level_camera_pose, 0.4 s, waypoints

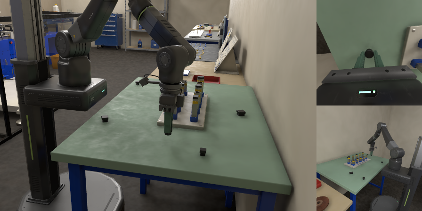R 45 374 852, 0 100 1, 20 -1 98, 26. Base. Camera 431, 1 33 94, 100 -3 0
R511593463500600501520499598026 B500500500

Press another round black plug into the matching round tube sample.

R517577495499600501520499598000
